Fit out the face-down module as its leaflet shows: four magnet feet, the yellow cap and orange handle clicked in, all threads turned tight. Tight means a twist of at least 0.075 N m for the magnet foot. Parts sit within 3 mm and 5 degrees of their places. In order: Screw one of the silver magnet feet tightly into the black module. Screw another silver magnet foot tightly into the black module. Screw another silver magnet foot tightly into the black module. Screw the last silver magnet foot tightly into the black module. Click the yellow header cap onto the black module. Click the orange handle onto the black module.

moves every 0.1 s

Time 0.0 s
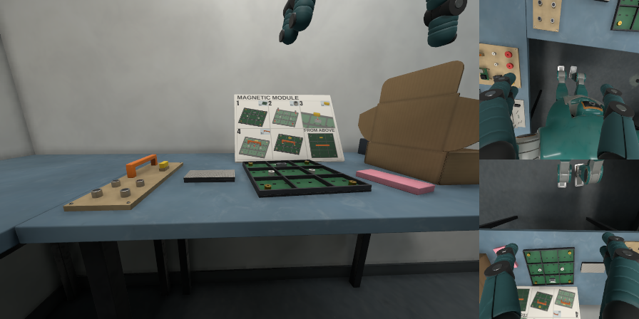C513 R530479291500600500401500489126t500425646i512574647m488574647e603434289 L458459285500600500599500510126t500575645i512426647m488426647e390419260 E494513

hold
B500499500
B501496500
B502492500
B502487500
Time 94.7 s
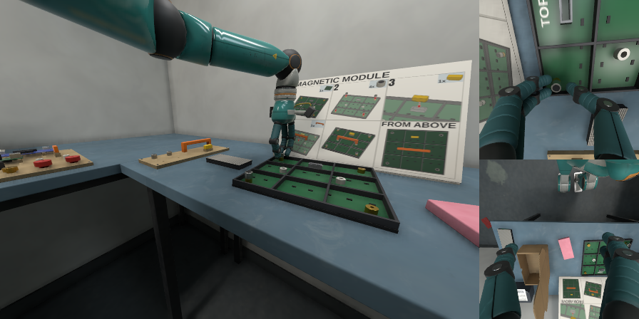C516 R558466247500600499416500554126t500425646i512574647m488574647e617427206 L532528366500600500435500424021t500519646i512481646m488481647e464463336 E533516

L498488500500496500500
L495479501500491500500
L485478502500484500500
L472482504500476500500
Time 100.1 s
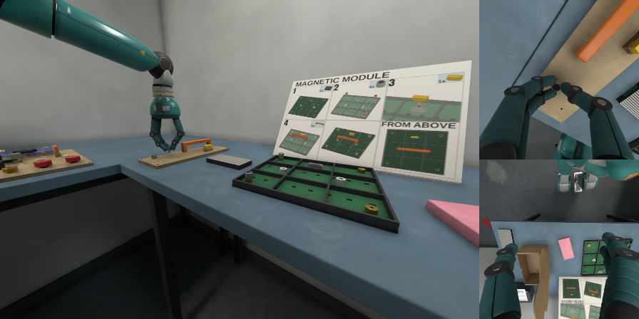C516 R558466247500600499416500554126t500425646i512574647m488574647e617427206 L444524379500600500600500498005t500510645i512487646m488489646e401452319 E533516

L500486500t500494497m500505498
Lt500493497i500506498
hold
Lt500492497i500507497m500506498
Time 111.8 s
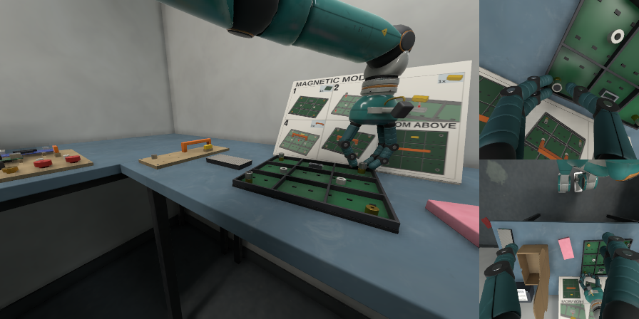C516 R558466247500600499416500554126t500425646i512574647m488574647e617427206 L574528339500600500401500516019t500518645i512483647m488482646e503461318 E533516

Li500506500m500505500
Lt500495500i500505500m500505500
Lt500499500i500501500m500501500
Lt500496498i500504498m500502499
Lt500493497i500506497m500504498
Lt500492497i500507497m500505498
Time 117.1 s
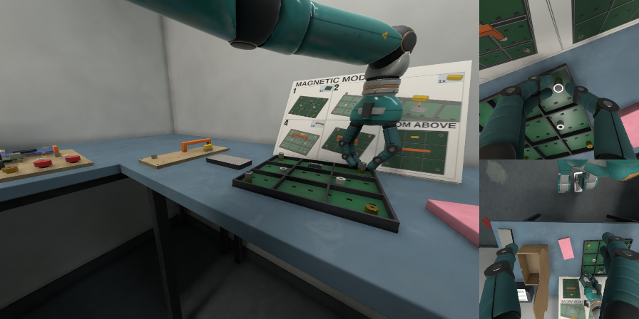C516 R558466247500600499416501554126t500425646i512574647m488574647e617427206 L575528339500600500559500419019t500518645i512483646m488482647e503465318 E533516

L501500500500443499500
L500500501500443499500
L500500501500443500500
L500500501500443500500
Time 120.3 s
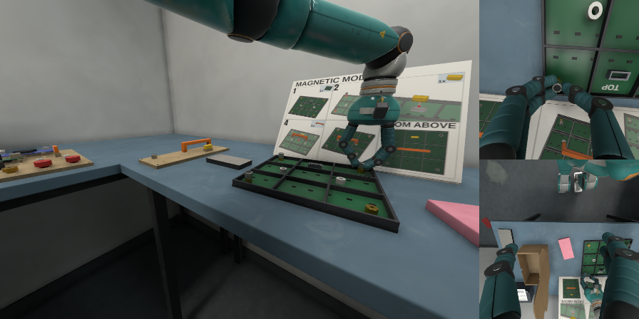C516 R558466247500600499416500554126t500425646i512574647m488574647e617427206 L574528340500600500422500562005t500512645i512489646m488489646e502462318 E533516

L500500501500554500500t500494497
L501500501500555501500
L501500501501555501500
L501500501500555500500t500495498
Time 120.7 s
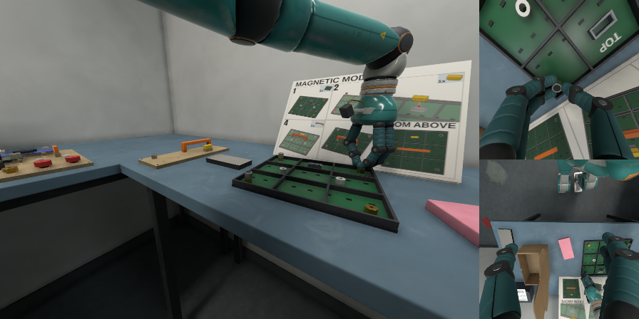C516 R558466247500600499416500554126t500425646i512574647m488574647e617427206 L574528340500600500492500600005t500512645i512489646m488489647e503464318 E533516

L501500501500556500500
L502500500500556500500
L502500499500555500500t500494498m500506498
L501500499500555500500
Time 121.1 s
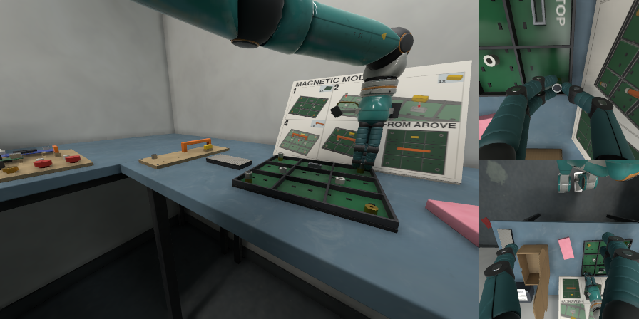C516 R558466247500600499416500554126t500425646i512574647m488574647e617427206 L575528340500600500568500573005t500512645i512489646m488489646e504465317 E533516

L501500499501555500500
L501500499501555500500
L501500499500554501500t500495498i500503499m500504499
L501500499500555501500
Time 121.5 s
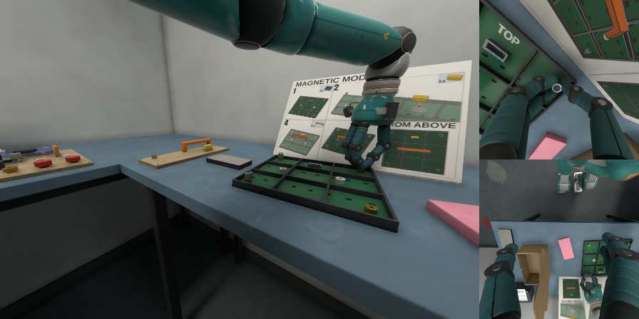C516 R558466247500600499416500554126t500425646i512574647m488574647e617427206 L575528340500600500600500500006t500512645i512489646m488489647e504465317 E533516

L500501498500556500500
L500501499500555500500t500496498i500503499
L500500499500554500500
L499500499500555500500i500502499
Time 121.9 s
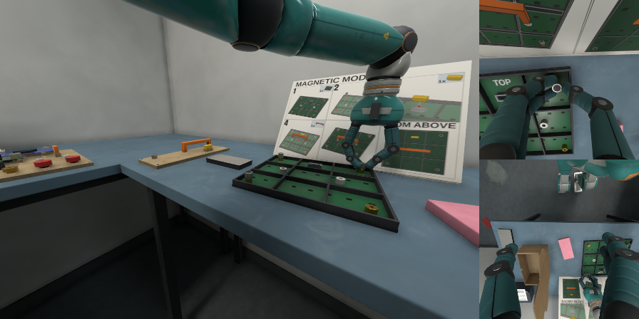C516 R558466247500600499416500554126t500425646i512574647m488574647e618427206 L575528339500600500568500427006t500512645i512489646m488489647e504466318 E533516

L499501499500555500500
L499501499500555500500i500503499
L499500499500555501500t500495498m500505498
L499501499500556501500i500504499
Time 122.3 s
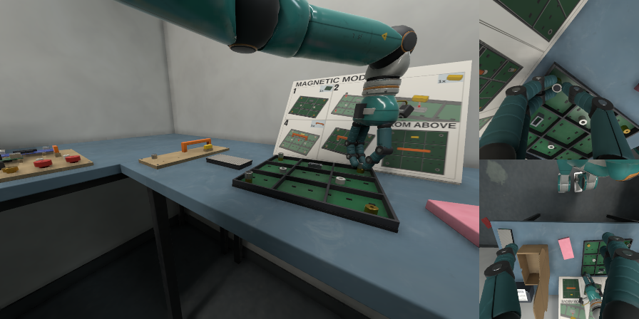C516 R558466247500600499416500554126t500425646i512574647m488574647e617427206 L575528339500600500492500400006t500512645i512489646m488489647e503466319 E533516

L499501500500555500500
L498500500500555500500
L498500500500555501500t500494498
L499501501500551501500
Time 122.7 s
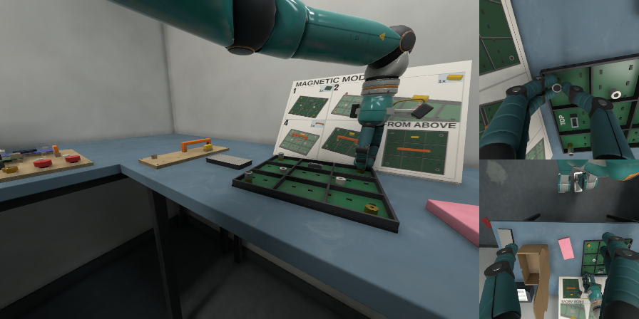C516 R558466247500600499416500554126t500425646i512574647m488574647e617427206 L574528339500600500422500438005t500512645i512489646m488489647e501466319 E533516

L499501501500532500500
L499500501500512500500
Lt500496499i500503499
L500501500m500504499
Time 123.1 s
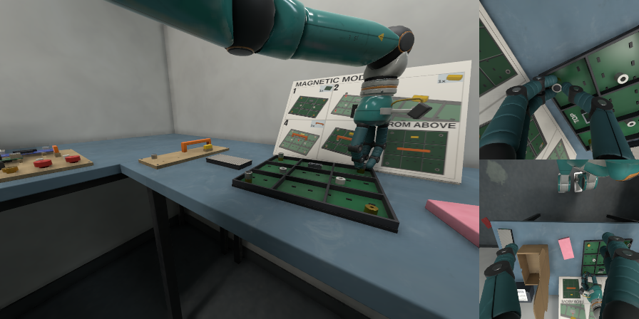C516 R558466247500600499416500554126t500425646i512574647m488574647e617427206 L574528339500600500411500454006t500512645i512489647m488489647e501467320 E533516

Lt500498499i500501499m500503499
L500500500t500499500i500501500m500501500
L500500500500498500500t500501500i500499500m500499500
L500500500500494500500t500502500i500498500m500498500
L500500500500487500500t500503500i500497500m500497500
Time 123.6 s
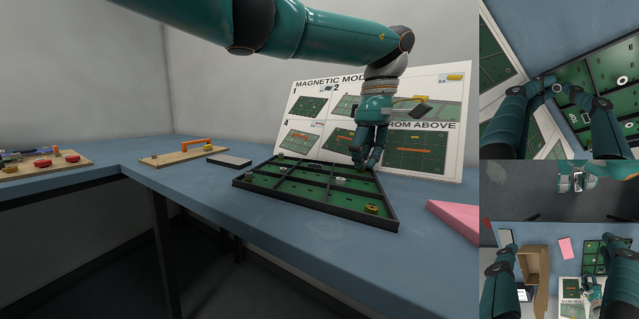C516 R558466247500600499416500554126t500425646i512574647m488574647e617427206 L574528339500600500413500451008t500513646i512488647m488488647e501467320 E533516

L501500500500469500500t500504500i500495500m500496500
L501500500500452500500t500505500i500494500m500494500
L501500500500445499500m500496500e501494499
L501500500500444499500i500498500
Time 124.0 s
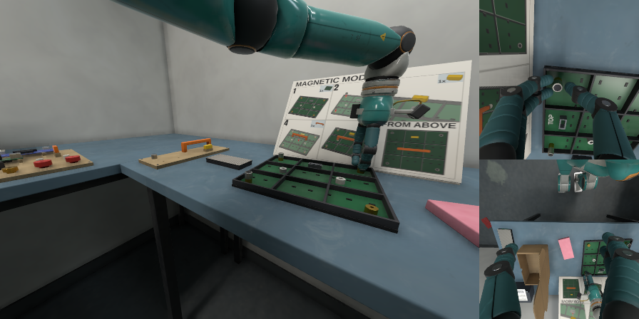C516 R558466247500600499416500554126t500425646i512574647m488574647e617426206 L574528339500600500458500409018t500518646i512482647m488483647e502466319 E533516

L501499500500443499500
L502500500500442500500
L502500501500443500500
L501500500500444499500
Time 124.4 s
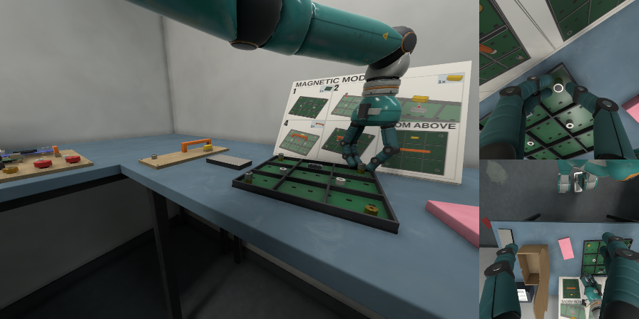C516 R558466247500600499416501554126t500425646i512574647m488574647e617427206 L575528339500600500542500409020t500519646i512482647m488482647e503465318 E533516

L500500501500444499500
L500500502500443500500
L501500501500442500500
L501499500500443499500
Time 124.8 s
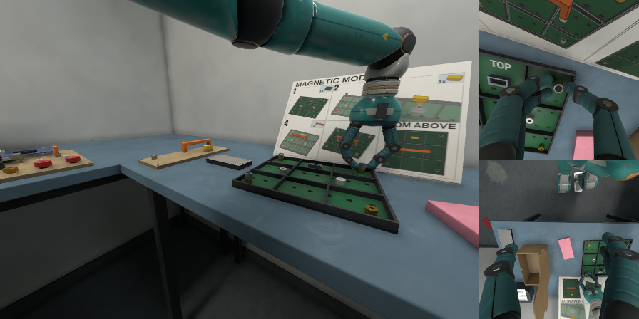C516 R558466247500600499416500554126t500425646i512574647m488574647e617427206 L575528340500600500596500472020t500519646i512482647m488482647e504465317 E533516

L500500501500444499500
L499500502500443500500
L499500501500443500500
L499500500500442500500
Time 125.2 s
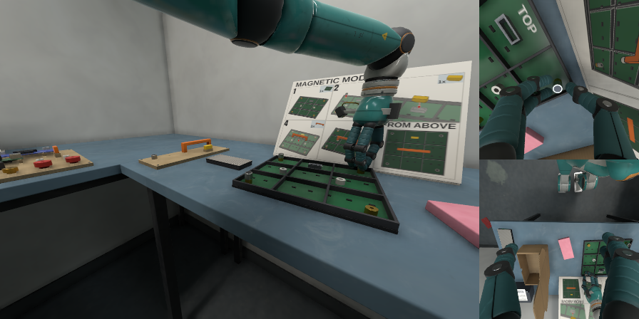C516 R558466247500600499416500554126t500425646i512574647m488574647e617427206 L575528340500600500584500554020t500519646i512482647m488482647e503464318 E533516

L499500501500443500500
L499500501500443499500
L499500500500443499500
L498500500500443500500
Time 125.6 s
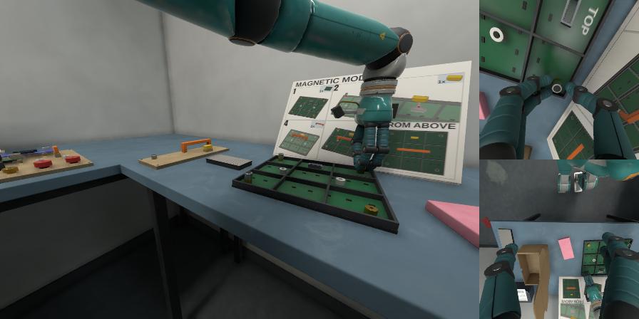C516 R558466247500600499416500554126t500425646i512574647m488574647e617427206 L574528340500600500515500599020t500519646i512482647m488482647e503464318 E533516

L499500499500443500500
L500500499500442499500
L500500499500443499500
L499500499499443500500
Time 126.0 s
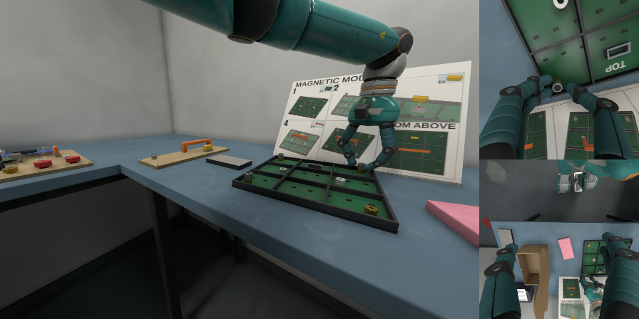C516 R558466247500600499416500554126t500425646i512574647m488574647e617427206 L574528340500600501435500576020t500519646i512482647m488482647e502463318 E533516

L499500499499443500500
L500500499500447500500
L500500500500466500500
hold
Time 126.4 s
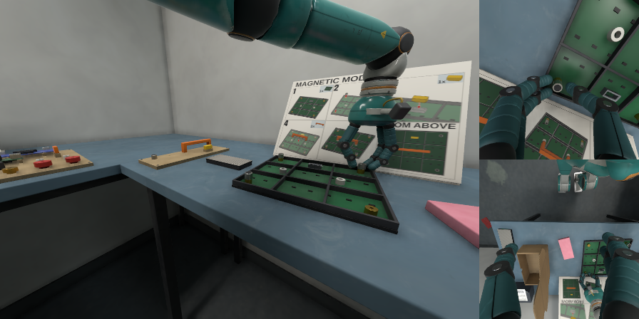C516 R558466247500600499416500554126t500425646i512574647m488574647e617427206 L574528340500600500401500515020t500519646i512482647m488482647e503462318 E533516

hold
hold
Lt500495500i500505500m500506500
hold
Lt500495500i500505500m500506500
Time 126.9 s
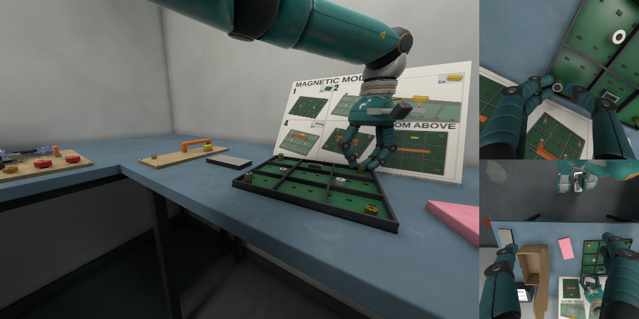C516 R558466247500600499416500554126t500425646i512574647m488574647e617427206 L574528340500600500401500514013t500515646i512485647m488485647e503462318 E533516

Lt500496500i500505500m500504500
Lt500496498i500503499m500504498
Lt500492496i500506497m500507497
L500500500500509500500t500489495i500508497m500509496
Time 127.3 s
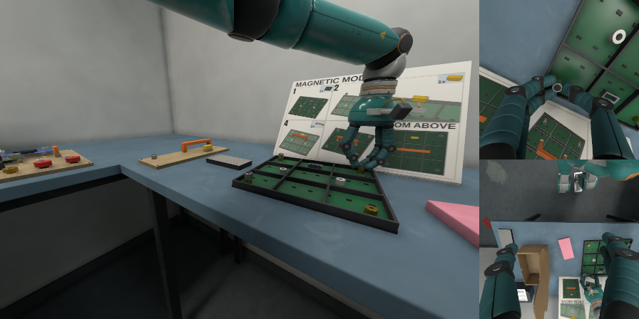C516 R558466247500600499416500554126t500425646i512574647m488574647e617427206 L574529340500600500401500516006t500512645i512488646m488489646e503462318 E533516

L500500500500525500500t500490496i500507497m500507497
L500499501500539500500t500489495i500508497m500507497
L500499501500548500500t500493497i500505498m500504498
L500499501500553500500m500505498
